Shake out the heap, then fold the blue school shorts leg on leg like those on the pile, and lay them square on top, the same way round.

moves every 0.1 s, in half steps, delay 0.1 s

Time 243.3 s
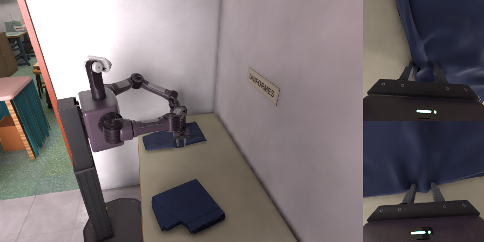C532 R495758588499600507598500518039e482664515 L483758643502600492519492402049e415654642

R499504498 L498502493
R501504498500500500494 L500506494502500501493
L500510492
R501504498501500498494 L500512492500500500493
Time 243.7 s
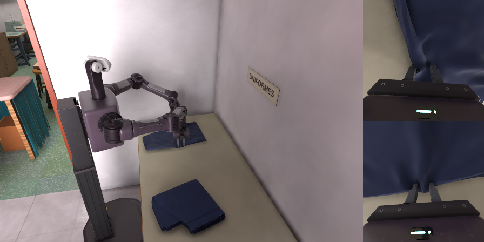C532 R495758588498600507598500518029e482664515 L483759642502600493519493402034e415654641

L498510491
R501506498500500500495 L498510493501500502493
L498508491
R501506498500500500493 L498508493500500500492
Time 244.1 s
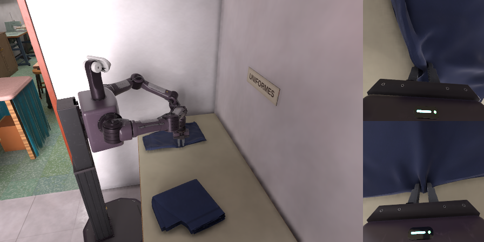C532 R494758588499600507598500518019e482664515 L484759640502600492519492402022e415655641

L498508491
R501504498501500498496 L497508495502500501494
L498508493
R499506496500500500495 L498508493499500502495
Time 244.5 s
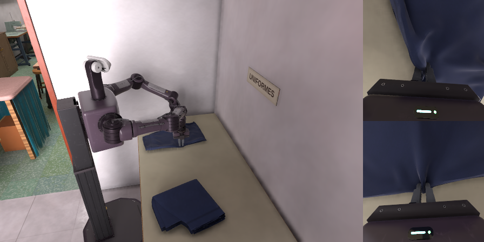C532 R495758589499600507598499519010e482664515 L484759640502600493519492402010e415654641

R499506496500500500495 L498506493499500502495
hold
L498508493500502500500
hold
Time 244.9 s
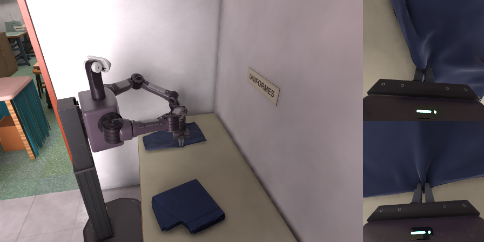C532 R495758588499600507598499519007e482664515 L484759639502600493519493402005e416654641

L498506493500500500490
hold
L497508495
hold
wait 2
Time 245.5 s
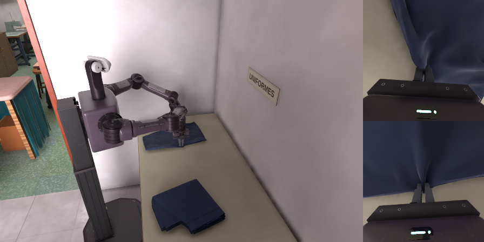C532 R495758588499600507598499519007e482664515 L484759639502600493519493402004e416654641

hold
R499498496 L498500493498502501500
R499490496 L500492494494502500500
R501482498 L499480496492500498500
R499472498 L499470498492500498500
R497464497502500501500 L497462497490500497500
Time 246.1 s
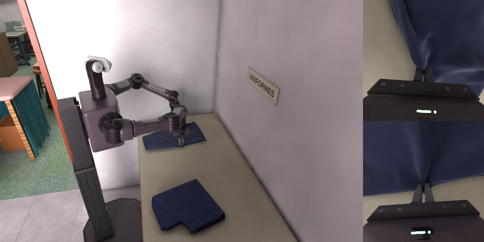C532 R495756588499600507598500519007e482663514 L484757639502599489518489402004e414654642

R499464496e503476503 L499460498490500499500
R499464496e501468504 L499460498490500499500
R499466498e500472506 L501462498490500499500
R499468498e496472505 L498464499490500499500
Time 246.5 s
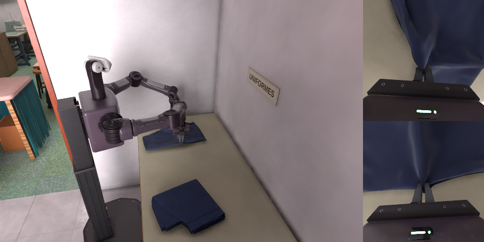C532 R495748588499600508598500519007e483656513 L484748639503598481518481404004e412649644

R499470498499502502500e496470507 L499466498490500497500
R499474498 L499472498492500498500
R499480498 L497478497
R497492495 L497490497498500499500
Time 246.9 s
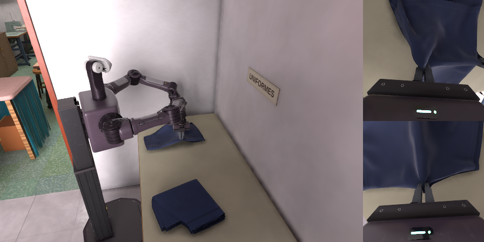C532 R495742589498600507598500518007e483651513 L484741639504597475518474405004e410648645

hold
hold
hold
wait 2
R499492496e498496508 L499492498e510496493
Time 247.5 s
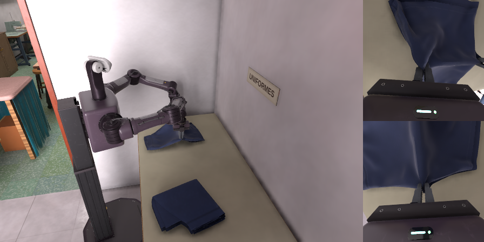C532 R495741588498600507598501518007e483651513 L484741639505596474517474405004e410648645

R499482496e498486508 L499482498e510486493
R499472498e496476507 L497472495e510476493
R499464498e496468507 L497462495e510468493
R499452498e496460505 L497450497e510462493
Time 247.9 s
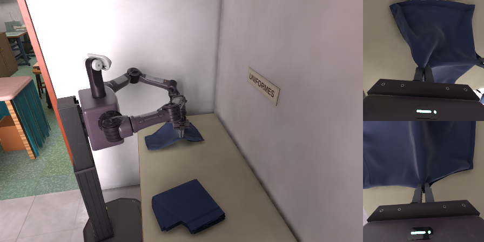C532 R495737589498600507598501518007e483645513 L484737639504596474518474405004e410642645

R499444496e496454505 L499442498e508456494
R497452495e496460505 L497450497e510460493
R497454495e498462506 L497454497e510462493
R499456498e498460508 L499456498e510462493
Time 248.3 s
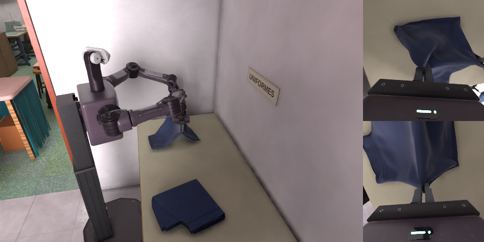C532 R495727588498600507598501518007e483638513 L484726639505596474518474405004e409634645

R499458498e496460507 L499458498e512462493
R499454498e496458507 L497454497e510460493
R499456496e496462507 L497456497e510462493
R497460495e498466508 L497460497e512466493
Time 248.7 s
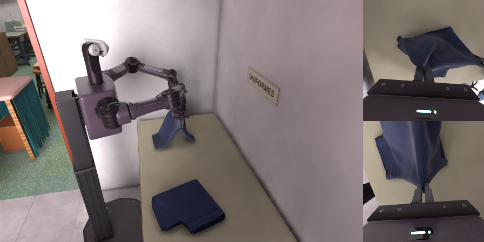C532 R495718589498600507598501518007e483628513 L484717639504596474518474405004e409624645

R497458495e498462508 L499456496e512464493
R499456498e496460507 L499456496e512462493
R499454498e496458507 L497452497e510460493
R497456497e496462507 L497456497e510462493
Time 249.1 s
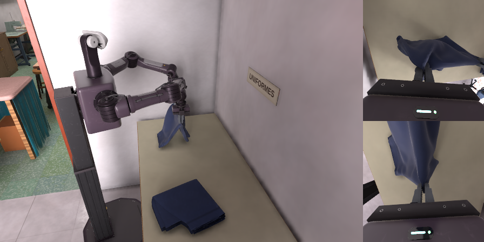C532 R495707588498600507598501518007e483616513 L484707639504596474518474405004e409613645

R497462495e498466508 L497462497e512466493
R499458496e498462508 L497458497e512464493
R499458496e498460508 L499456498e512462493
R499464496e497464510 L497462495e513464491
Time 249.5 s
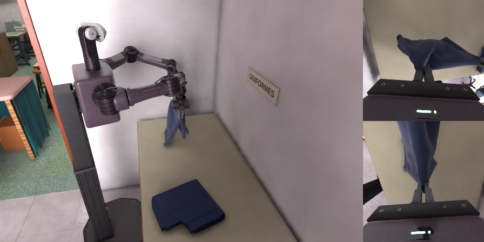C532 R495699588498600507598501518007e483610513 L484699639505596474517474405004e409606645

R497476495e497474510 L497474495e513476491
R497486497 L497486497
L497494497
hold
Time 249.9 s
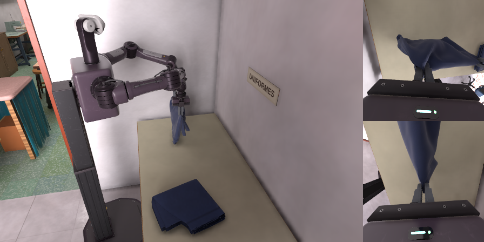C532 R495694588498600507598501518007e483603513 L484693639505596474517474405004e410600645

hold
hold
hold
hold
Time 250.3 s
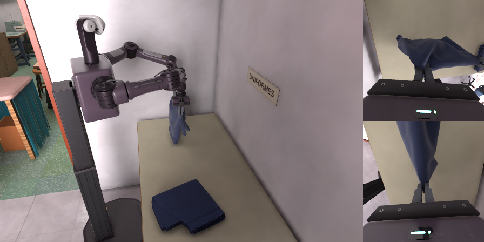C532 R495694589498600507598501518007e483603513 L484693639505596474518474405004e409600645

hold
R499498496
hold
hold
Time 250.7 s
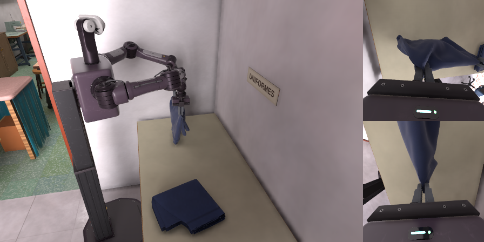C532 R495694589498600507598501518007e483603513 L484693639505596474518474405004e409600645

hold
hold
hold
hold
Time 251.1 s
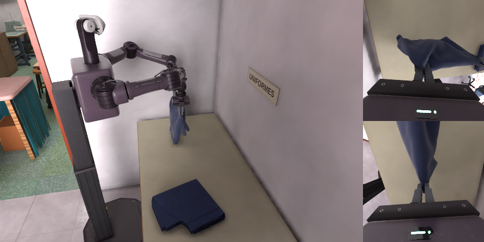C532 R495694589498600507598501518007e483603513 L484693639505596474518474405004e409600645

hold
hold
hold
hold
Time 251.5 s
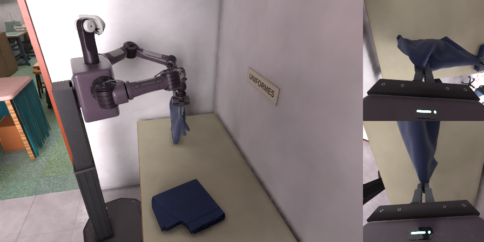C532 R495694589498600507598501518007e483603513 L484693639505596474518474405004e409600645

hold
hold
hold
hold
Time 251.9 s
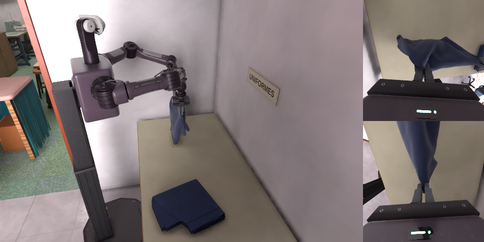C532 R495694589498600507598501518007e483603513 L484693639505596474518474405004e409600645

hold
hold
hold
hold
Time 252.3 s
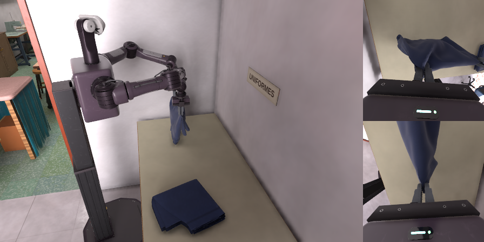C532 R495694589498600507598501518007e483603513 L484693639505596474518474405004e409600645

hold
R501486488500496500500 L495486488499496502500
R506472479500490500500 L493474479499492504500
R508462471499488502500e501468488 L492464471499488504500
R512458464498484501500e499460487 L488462461499486504500
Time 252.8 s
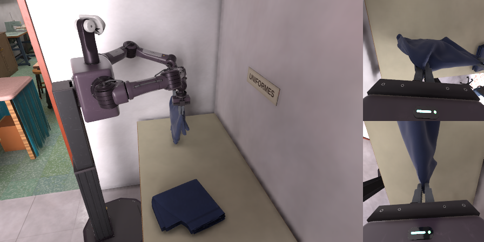C532 R496690586497600507597501523007e484599510 L484690637504596474522473406004e408598646

R515462461498480501500e500466485 L485466456496482505500
R520472458497478503500 L484472452494478507500
R523478457497478503500 L484478448494476507500
R525482457497478503500 L483482443493476509500
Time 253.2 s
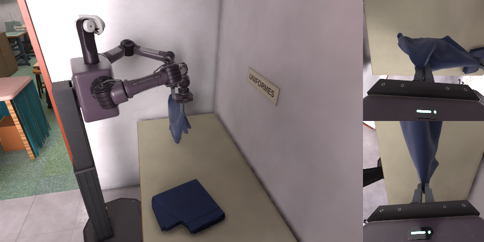C532 R499684579495600505594503535007e484594506 L481684629504596472535472410004e405597647

R525482457497476503500 L481484441493476509500
R525484455497476503500 L482484439494476507500
R525486457497476503500 L482486439494476507500
R522488458497478503500 L480488438494476507500
